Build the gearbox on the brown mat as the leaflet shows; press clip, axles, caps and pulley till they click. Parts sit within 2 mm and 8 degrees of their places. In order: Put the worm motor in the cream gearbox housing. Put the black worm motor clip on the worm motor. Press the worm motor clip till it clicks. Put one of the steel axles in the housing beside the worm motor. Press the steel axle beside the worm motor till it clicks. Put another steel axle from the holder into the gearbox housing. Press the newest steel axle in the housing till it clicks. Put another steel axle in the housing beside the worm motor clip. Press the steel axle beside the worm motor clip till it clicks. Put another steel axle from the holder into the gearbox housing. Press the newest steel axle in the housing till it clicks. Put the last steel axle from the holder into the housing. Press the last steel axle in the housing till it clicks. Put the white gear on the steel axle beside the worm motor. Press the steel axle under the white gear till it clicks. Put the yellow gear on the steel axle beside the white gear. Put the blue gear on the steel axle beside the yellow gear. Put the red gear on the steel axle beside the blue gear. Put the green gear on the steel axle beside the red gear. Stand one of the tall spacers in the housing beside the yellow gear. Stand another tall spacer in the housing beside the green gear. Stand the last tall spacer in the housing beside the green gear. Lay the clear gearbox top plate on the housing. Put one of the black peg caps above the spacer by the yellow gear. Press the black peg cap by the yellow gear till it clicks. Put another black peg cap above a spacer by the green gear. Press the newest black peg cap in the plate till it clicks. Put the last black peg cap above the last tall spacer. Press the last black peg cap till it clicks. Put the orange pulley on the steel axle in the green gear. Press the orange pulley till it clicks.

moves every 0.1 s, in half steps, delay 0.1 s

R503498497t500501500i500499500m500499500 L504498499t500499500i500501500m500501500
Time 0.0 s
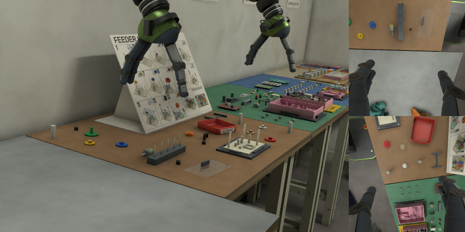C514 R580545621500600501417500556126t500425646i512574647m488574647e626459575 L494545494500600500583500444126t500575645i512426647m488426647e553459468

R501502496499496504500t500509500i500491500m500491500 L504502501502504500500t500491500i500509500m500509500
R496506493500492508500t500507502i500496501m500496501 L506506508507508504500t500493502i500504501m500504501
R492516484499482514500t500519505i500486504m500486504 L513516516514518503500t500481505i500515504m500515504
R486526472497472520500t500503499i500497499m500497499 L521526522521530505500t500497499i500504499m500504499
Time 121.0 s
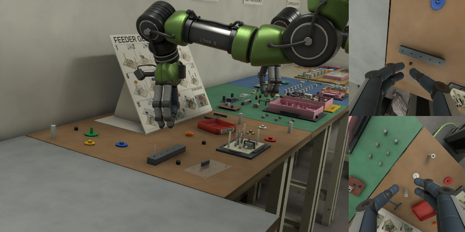C514 R581567626500600500525500403031t500475646i512523647m488523646e657514561 L502572519509596473535523591010t500514645i512487647m488487647e571514482

L466510473487496501500
L483506485
hold
hold
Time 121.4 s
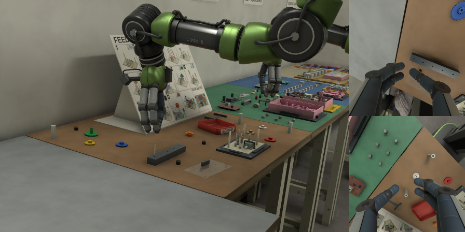C514 R581567626500600500525500403031t500475646i512523647m488523646e657514561 L496574514509594466533529590010t500514645i512487647m488487647e565513484

hold
L507512498
L513524497
L517534496
L516538496
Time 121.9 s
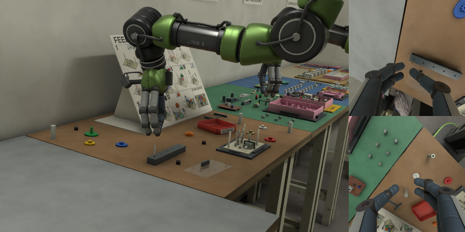C514 R581567626500600500525500403031t500475646i512523647m488523646e657514561 L497576514509594466533529590010t500514645i512487647m488487647e565513484

L511538497
L507536498
L504530499
L500522500
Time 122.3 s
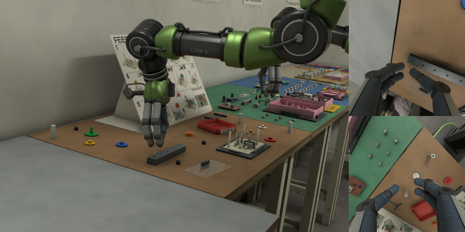C514 R581567626500600500525500403031t500475646i512523647m488523646e657514561 L498583513509594466533530590010t500514645i512487647m488487647e566513484

hold
L500504500
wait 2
Lt500495500i500505500m500505500
hold
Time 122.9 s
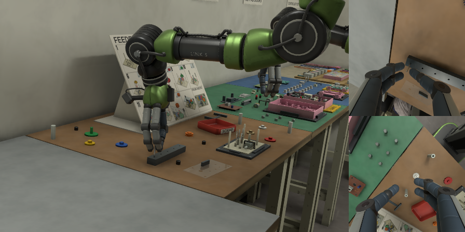C514 R581567626500600500525500403031t500475646i512523647m488523646e657514561 L498585513509594466533529590010t500514645i512487647m488487647e566513484

Lt500495500i500505500m500505500
Lt500495500i500505500m500505500
L502496499t500499500i500501500m500501500
L502492499t500498499i500502499m500502499
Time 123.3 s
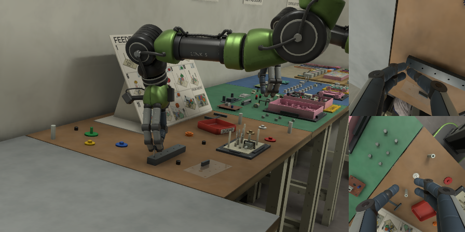C514 R581567626500600500525500403031t500475646i512523647m488523646e657514561 L498585513509594466533529590000t500508646i512492647m488492647e566513484

L502484499t500498499i500502499m500502499
L502474500
L504464501
L512456501
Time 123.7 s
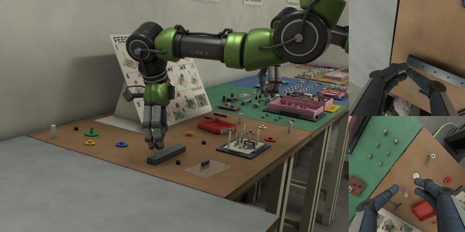C514 R581567626500600500525500403031t500475646i512523647m488523646e657514561 L498583513509594466533529590000t500507645i512493646m488494646e566513484

L520460503
L528470503
L526482504
hold
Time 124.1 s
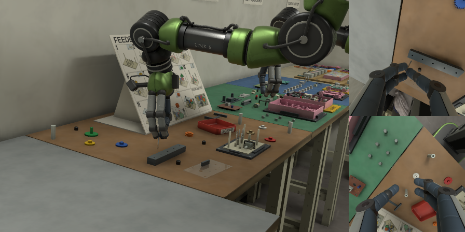C514 R581567626500600500525500403031t500475646i512523647m488523646e657514561 L501576514509594466533529590000t500507645i512493646m488495646e569514483

hold
hold
hold
L504480501500502500500
L511460505500508500500
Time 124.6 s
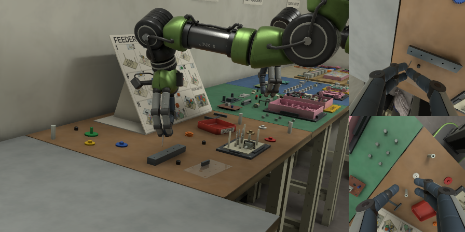C514 R581567626500600500525500403031t500475646i512523647m488523646e657514561 L502575514509594466533529590000t500507645i512493646m488495646e570514482

L528440519500518500500
L549432537500530500500
L571438555502538500500
L586452567503540503500
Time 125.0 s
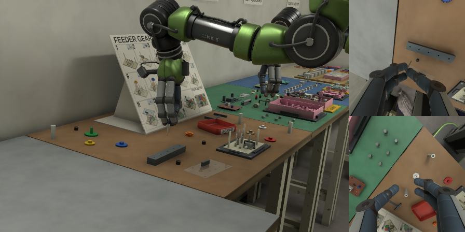C514 R581567626500600500525500403031t500475646i512523647m488523646e657514561 L506567517506594465541529586000t500507645i512493646m488495646e573514482

L597470574503542503500
L600482579503542503500
L602492579504544501500
L600500577502544499500
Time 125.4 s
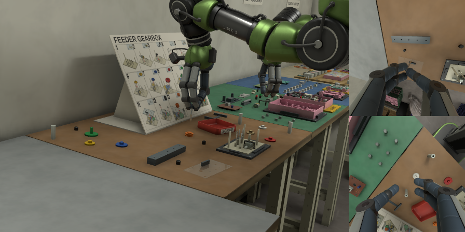C514 R581567626500600500525500403031t500475646i512523647m488523646e657514561 L520561529495594467560529574000t500507645i512493646m488495646e579515481

L597508574500544498500
L595514573499544498500
L593520573497544497500
L591524572497544495500
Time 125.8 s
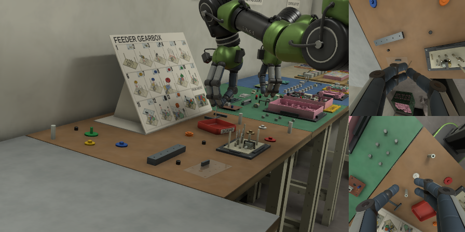C514 R581567626500600500525500403031t500475646i512523647m488523646e657514561 L537562542487594469577529557000t500507645i512493646m488495646e582515481

L591532572499544496500
L590538570500544498500
L582544562500540498500
L568546550500534498500
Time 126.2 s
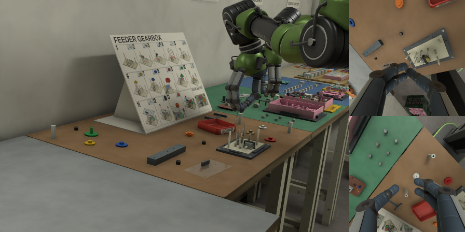C514 R581567626500600500525500403031t500475646i512523647m488523646e657514561 L552567555481594471589529534000t500507645i512493646m488495646e582515486

L547544534500526498500
L530536522502518499500
L516524510502512499500
hold
